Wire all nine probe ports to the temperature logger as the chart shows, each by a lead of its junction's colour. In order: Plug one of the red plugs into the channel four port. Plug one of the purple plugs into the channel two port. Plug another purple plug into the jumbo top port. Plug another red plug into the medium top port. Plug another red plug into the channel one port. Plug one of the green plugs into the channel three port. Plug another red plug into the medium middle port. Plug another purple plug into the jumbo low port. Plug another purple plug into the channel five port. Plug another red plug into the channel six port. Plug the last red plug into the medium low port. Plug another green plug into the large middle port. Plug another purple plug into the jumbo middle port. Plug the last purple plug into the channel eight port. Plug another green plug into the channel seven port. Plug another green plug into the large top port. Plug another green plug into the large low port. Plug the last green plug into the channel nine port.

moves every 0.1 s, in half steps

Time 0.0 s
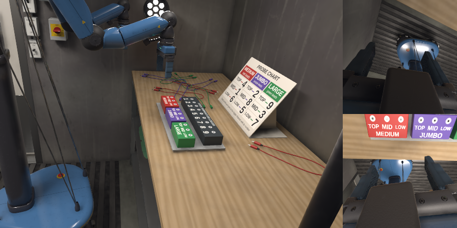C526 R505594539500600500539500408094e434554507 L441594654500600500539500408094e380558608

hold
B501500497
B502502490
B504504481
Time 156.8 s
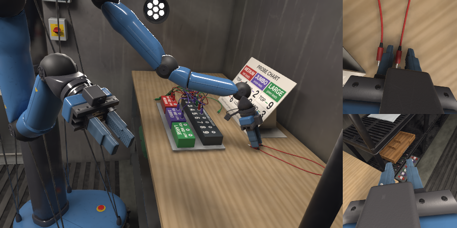C526 R487570352570536438434500425027e405607424 L607642476539587469439500421027e507578513

L500522500
L500514500
L500506500
L500502500
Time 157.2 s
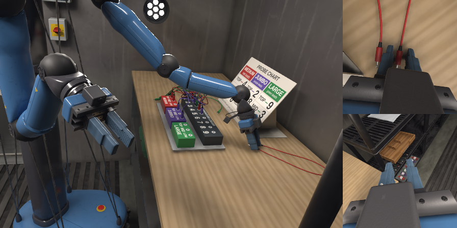C526 R487570352570536438434500425027e405607424 L607645476540587469439500421027e508577512

hold
hold
L500502500500500500473
hold
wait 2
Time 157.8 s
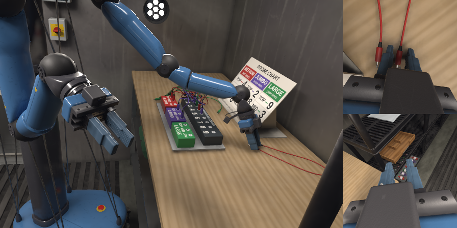C526 R487570352570536438434500425027e405607424 L607645476540587469439500421024e508577512

hold
hold
hold
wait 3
L501486502501502502500
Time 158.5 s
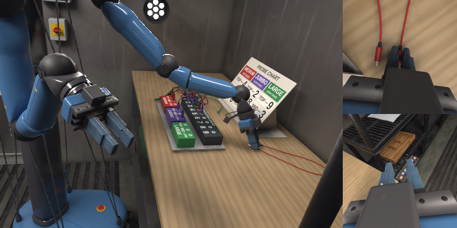C526 R487570352570536438434500425027e405607424 L607645476540587469439500421011e508577512

L499468503503504501500
R500500500 L496452509504508502500
L490442515505512504500
L487430526506516503500
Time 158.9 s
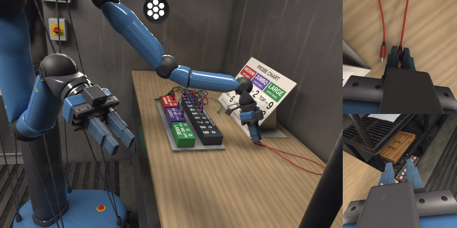C526 R487570351570536438434500425027e405607424 L606637477537588470435501424011e507578514

L481424539507522505500
L473426557507528508500
L465434573507534508500
L460454587505538509500
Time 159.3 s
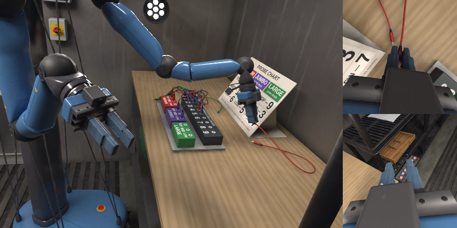C526 R487570351570536438434500425027e405607424 L601621487528591468423502437011e507579519

L456474596502542508500
L455498599499544507500
L454518597498544504500
L458542588494542501500
